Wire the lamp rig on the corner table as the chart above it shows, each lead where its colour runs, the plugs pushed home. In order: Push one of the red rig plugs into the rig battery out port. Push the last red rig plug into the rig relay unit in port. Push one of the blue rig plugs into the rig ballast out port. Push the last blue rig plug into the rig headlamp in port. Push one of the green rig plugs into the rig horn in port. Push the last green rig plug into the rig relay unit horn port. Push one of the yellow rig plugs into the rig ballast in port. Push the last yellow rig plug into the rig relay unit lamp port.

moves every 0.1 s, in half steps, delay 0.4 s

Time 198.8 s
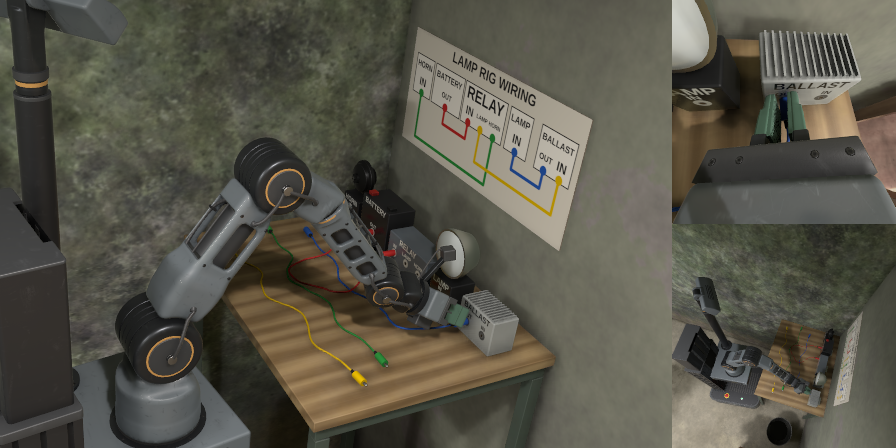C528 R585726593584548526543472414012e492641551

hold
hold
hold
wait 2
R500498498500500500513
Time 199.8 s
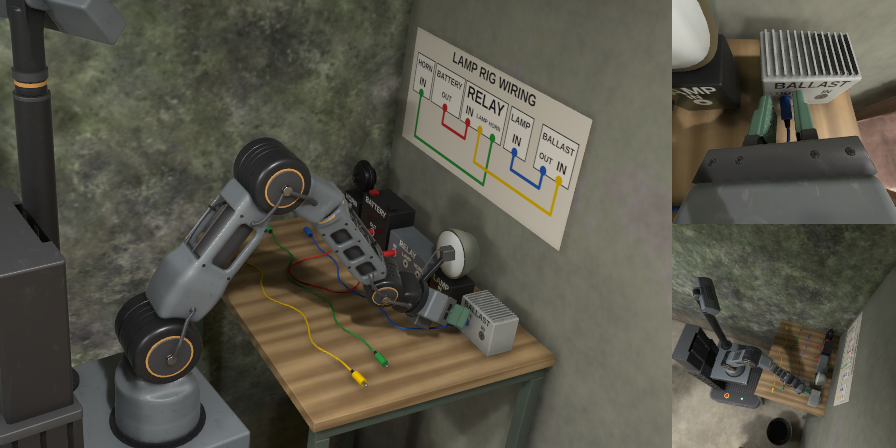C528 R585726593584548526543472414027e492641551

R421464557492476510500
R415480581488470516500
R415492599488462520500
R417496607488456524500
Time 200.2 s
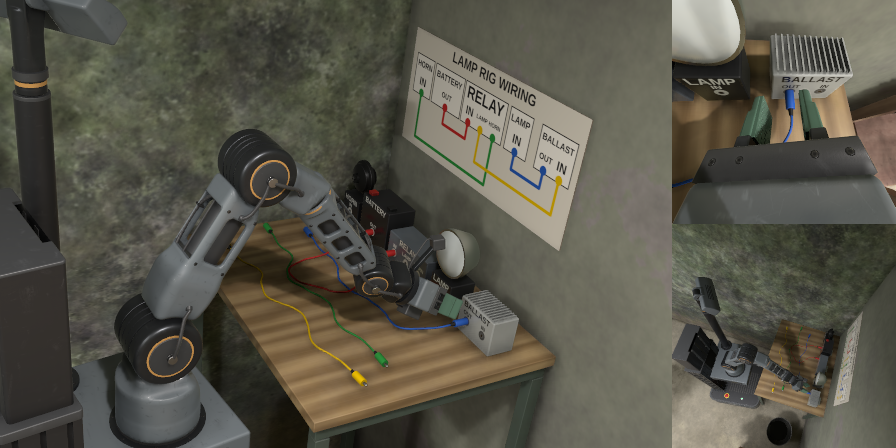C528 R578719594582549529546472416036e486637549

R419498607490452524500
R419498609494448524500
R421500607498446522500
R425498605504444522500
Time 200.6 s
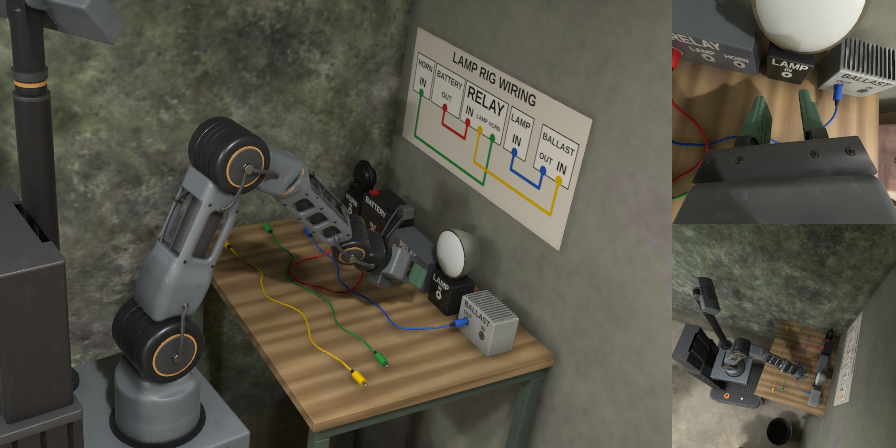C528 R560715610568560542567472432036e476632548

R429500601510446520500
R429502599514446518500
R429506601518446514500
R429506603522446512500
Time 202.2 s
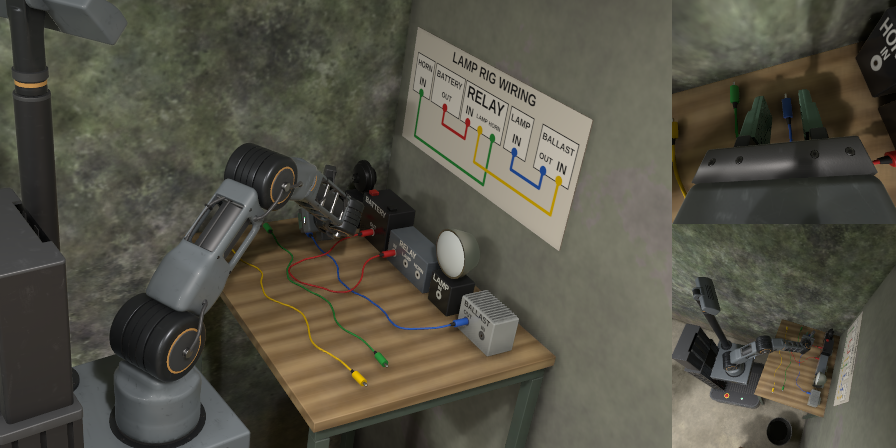C528 R511726679469550581593500536036e486655580

hold
R502502500
hold
hold
R500498500
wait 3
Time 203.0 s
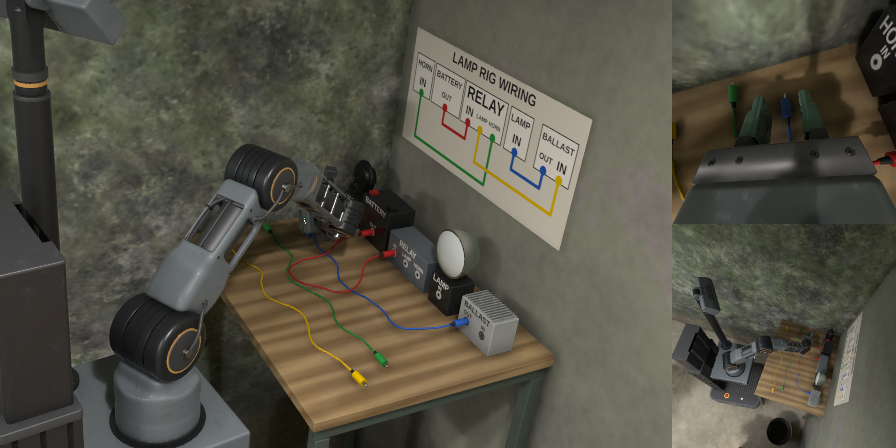C528 R511726679469550581593500536036e487656580

hold
R496510506
R492520512
R494524510500498500500
R498520504500498500492
R500514500
R500508500
hold
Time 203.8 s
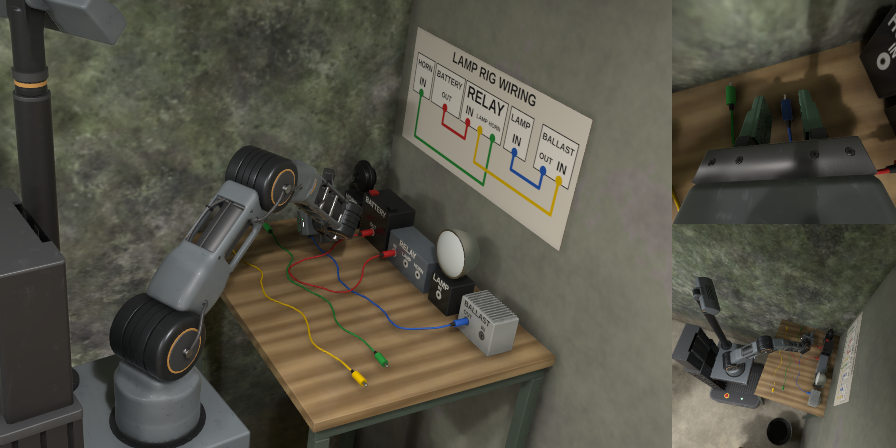C528 R510729681469550581593500536036e487657581

R500502500
R500500500500500500472
hold
hold
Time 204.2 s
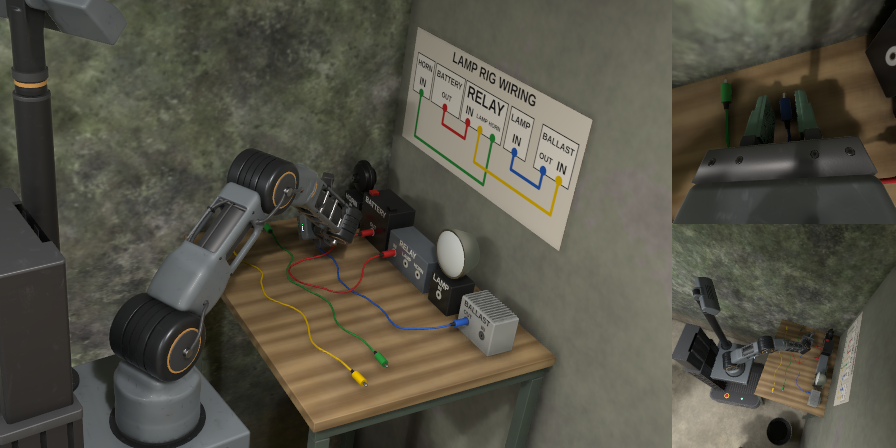C528 R510731681468550580593500537028e487659582

hold
hold
hold
R500480498502502498500
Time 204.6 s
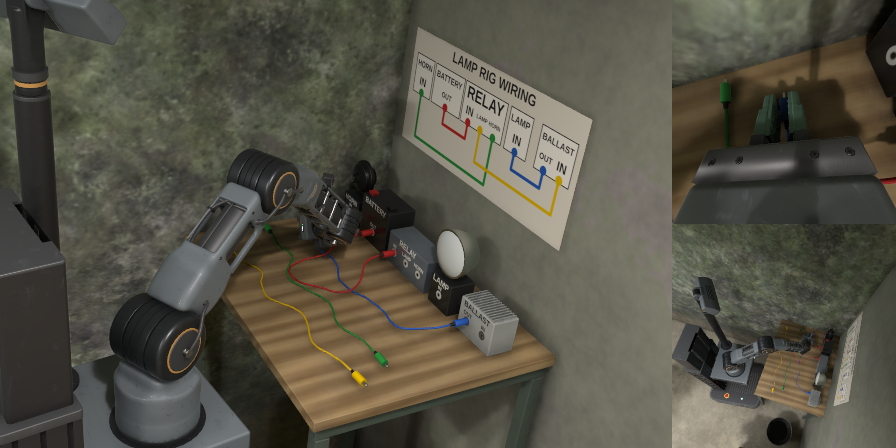C528 R510732681468550580593500537013e487659582

R500458492502504496500
R500442466496512496500
R501442438486520498500
R501452406478530500500
R501470386472536500500
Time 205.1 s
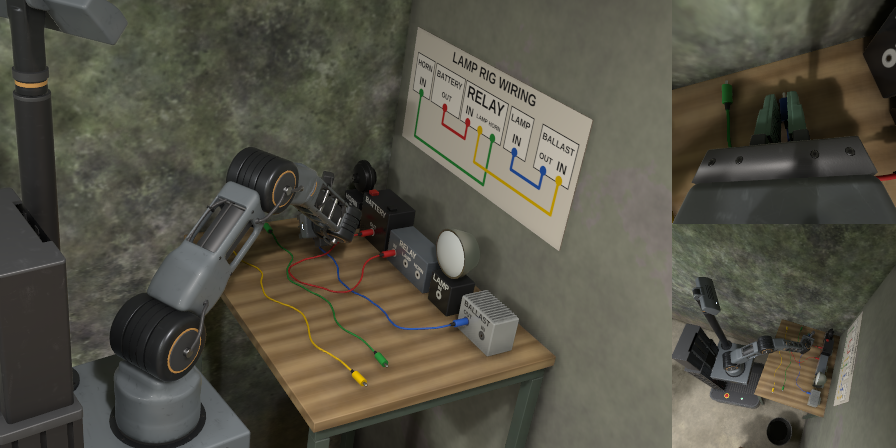C528 R510729681469550581593499536012e487658582

R505486374470544498500
R509494372472548496500
R521500378476552494500
R535502386482554490500
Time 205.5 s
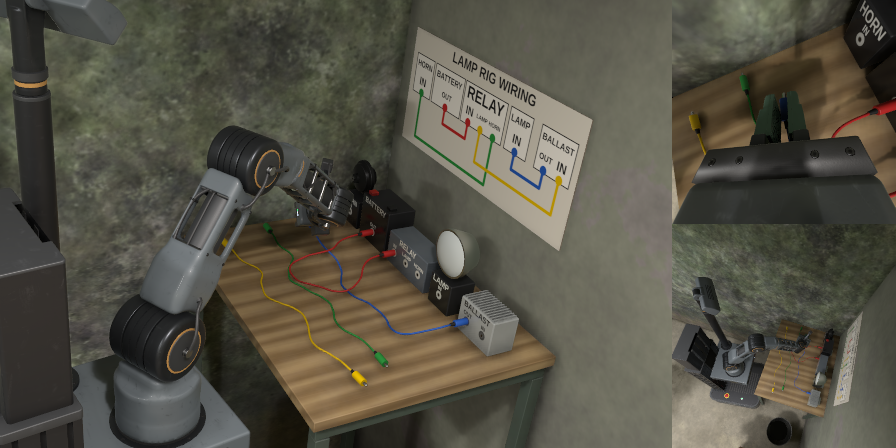C528 R510719666483559579598501520012e480644570

R551504398488556488500
R563504409492556486500
R575506421498556484500
R589508427502556482500
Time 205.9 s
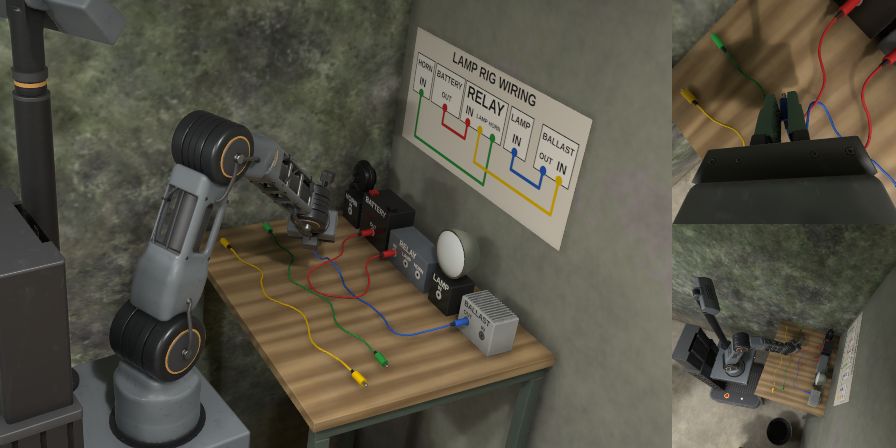C528 R514717640512572568599498485012e469632553

R601510433508556480500
R611512439512552480500
R618516449514548478500
R622520457516544480500
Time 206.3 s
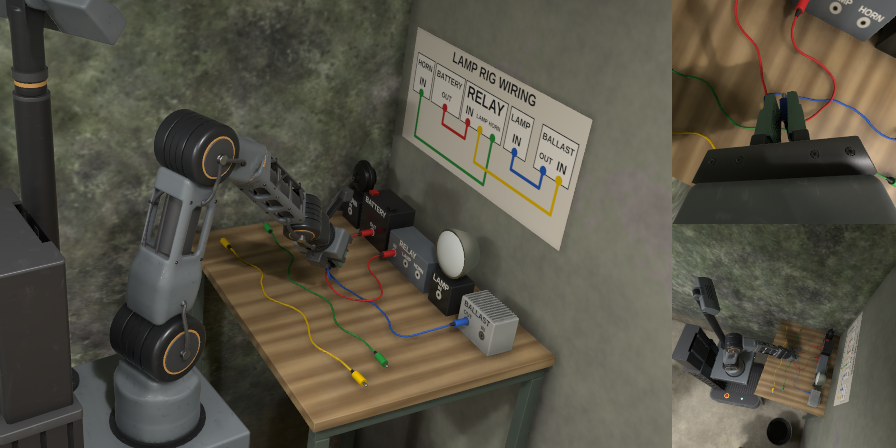C528 R527718622544571555585488449012e464629544

R610524475514534482500
R592526491512524486500
R568524505508514492500
R546520510506508496500
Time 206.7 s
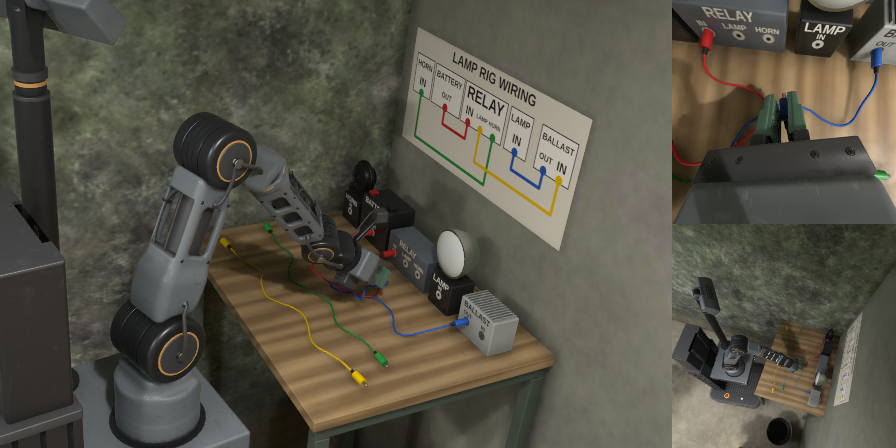C528 R550720611570559540559483421012e470631548

R522510508
hold
R500500500500500498500
hold
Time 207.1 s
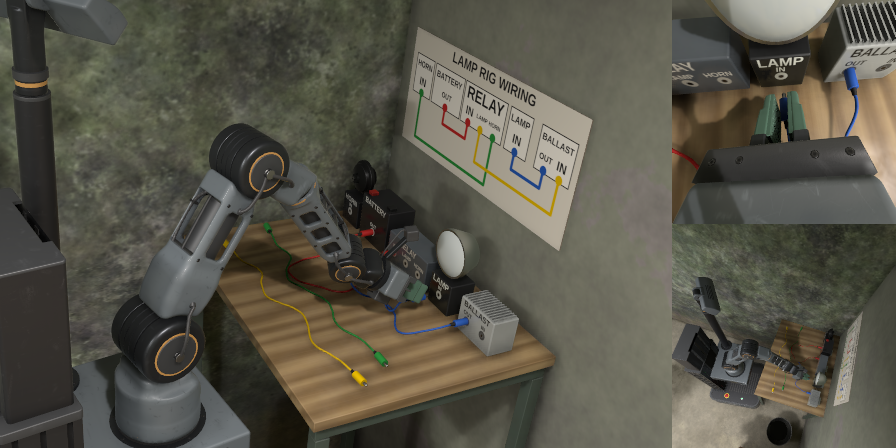C528 R567725610580551533545486412012e483637555

hold
hold
hold
hold
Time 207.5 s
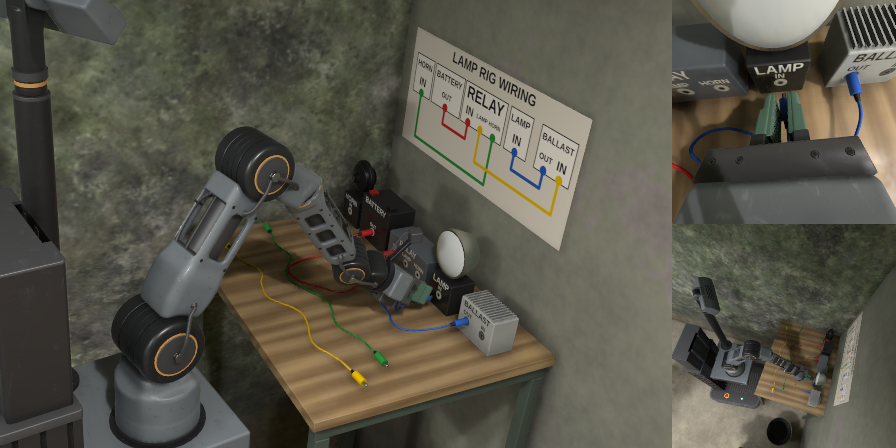C528 R569726610581549533544486411012e485639557

R508500506
R514500512
R516500512
R514500508
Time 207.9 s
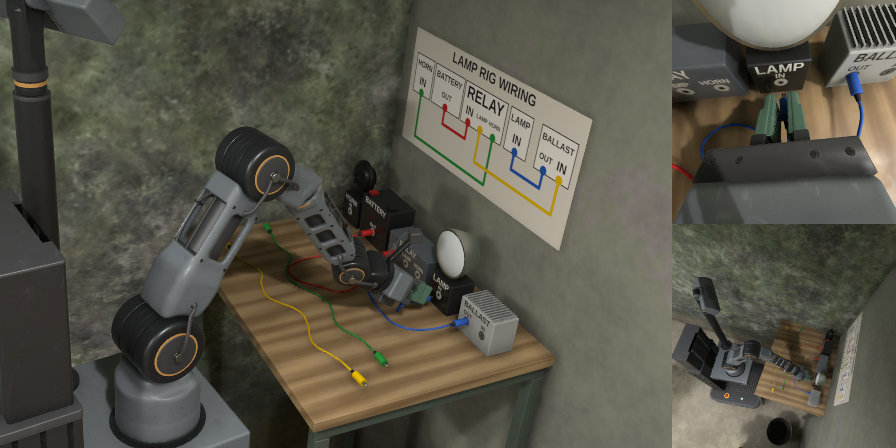C528 R569726610581549533544486411012e485639557

R512500506
R512500506
R510498506
R514498506
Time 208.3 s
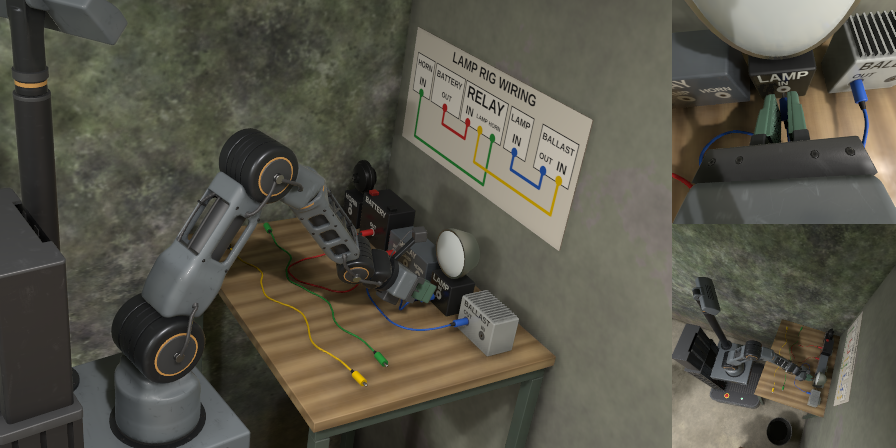C528 R571726613581549533544486411012e486640558

R518498508
R518498508
R522498510
R524498512
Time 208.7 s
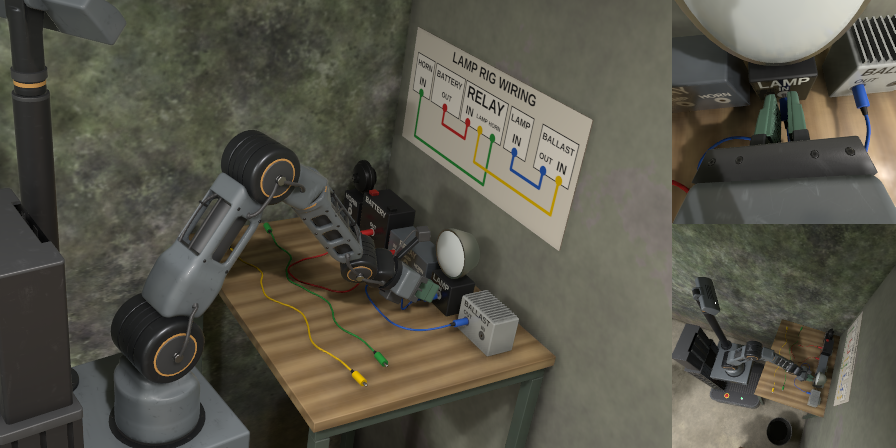C528 R573726613580550532544486411012e487641559

hold
R518498508
hold
hold
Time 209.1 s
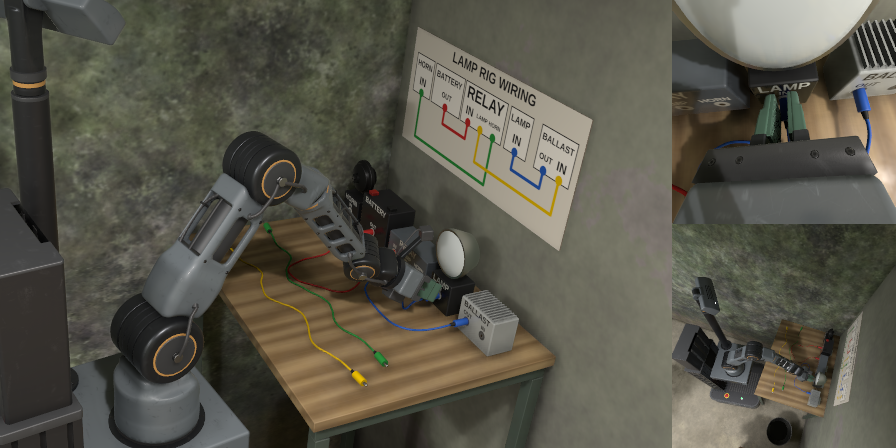C528 R574726614580551532544486411012e488642559

R506498504
R498498500
R496500498
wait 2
R498500498500500500511
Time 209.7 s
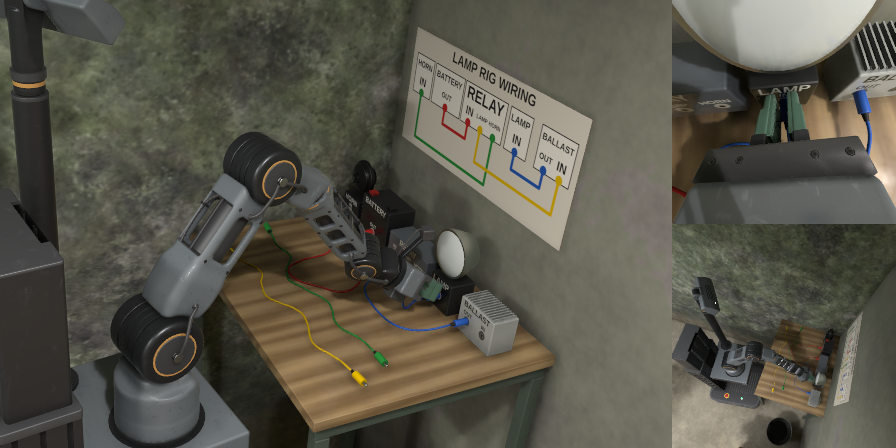C528 R575726614580551532544486411012e488642559

hold
hold
hold
hold
hold
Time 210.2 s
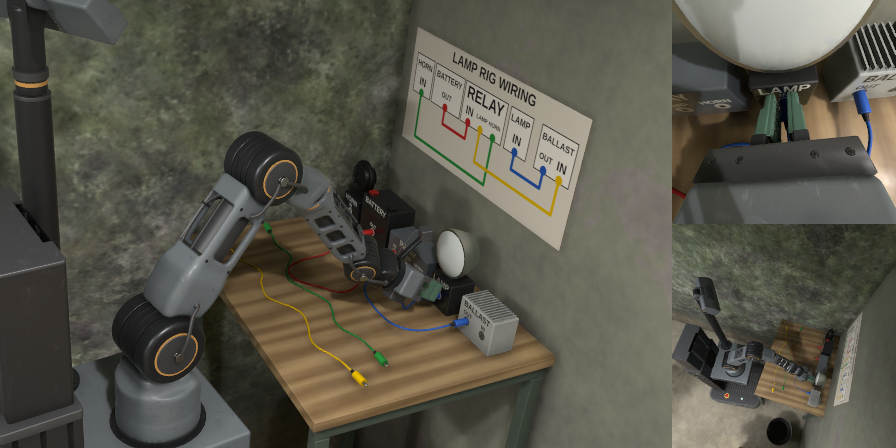C528 R575726614581549533544486411012e488642559

R498498500500500502513
R486484496
R472470496500496500500
R450456504496490500500
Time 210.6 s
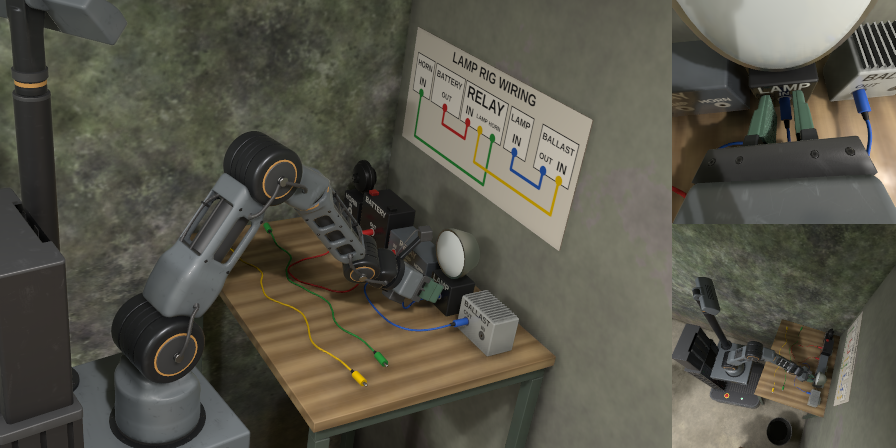C528 R574726614581549533544486411023e488642559

R430454517494484504500
R412464539490474510500
R403480561488466514500
R401492577486458516500
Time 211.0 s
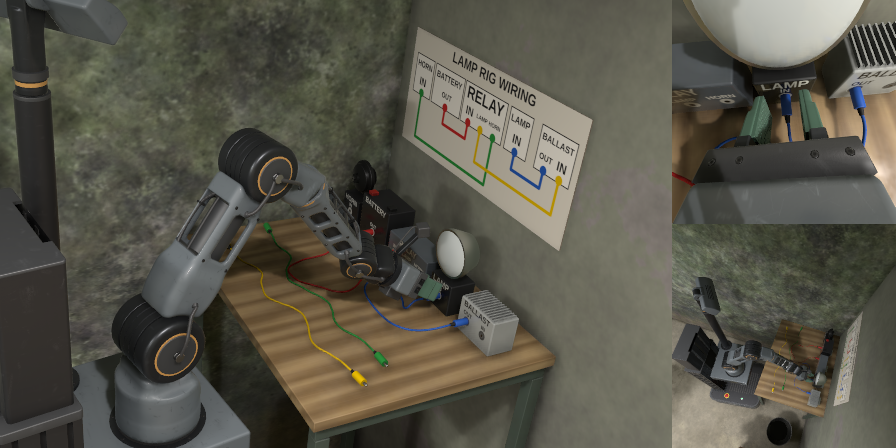C528 R571723613580550534545487412036e485639557

R399498581488452518500
R401500581490450518500
R405500581494448516500
R411500579498448514500
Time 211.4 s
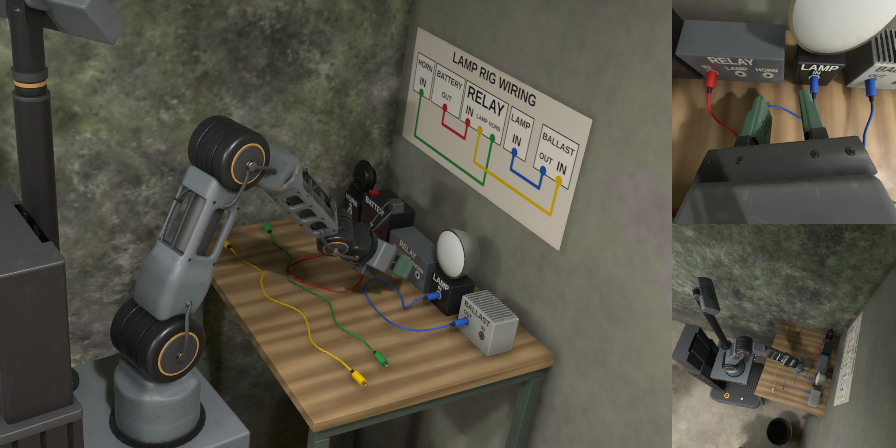C528 R554715620571556543560484422036e474633552

R413502577502448514500
R413502577508446512500
R413502579512446510500
R411504581516446508500
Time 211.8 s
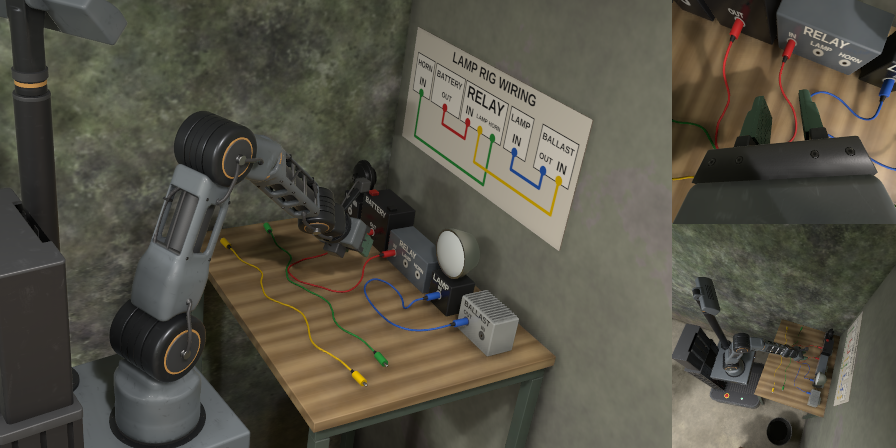C528 R533715637546567559585487449036e470632553

R407506583518448508500
R407512585522450506500
R411518585522454504500
R427530577520464504500
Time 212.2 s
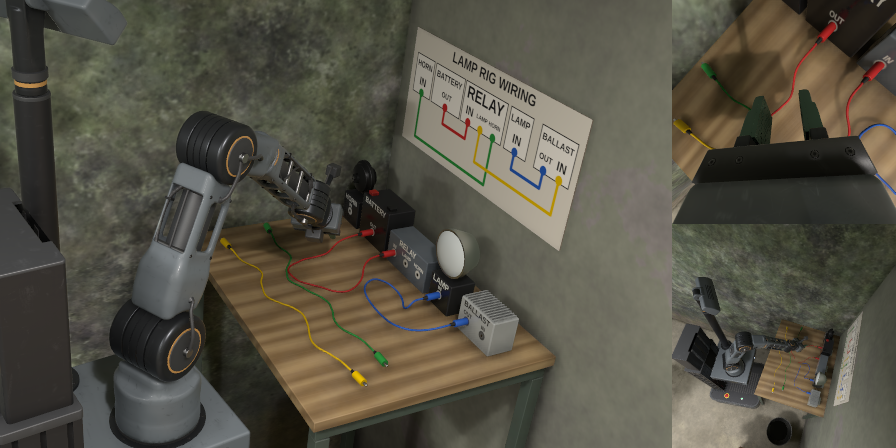C528 R515716652515567573599496483036e470634557

R447538564514474504500
R470540546508482502500
R486534530504490502500
R494520516
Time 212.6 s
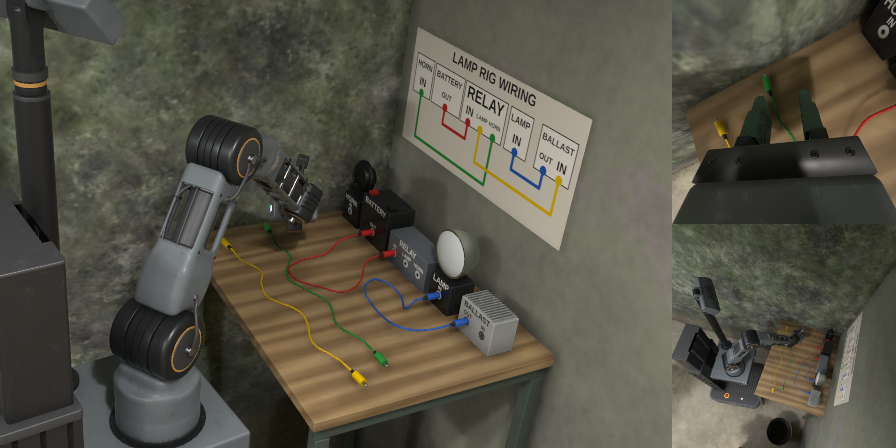C528 R496718669485556581598500518036e472640568

hold
hold
hold
hold
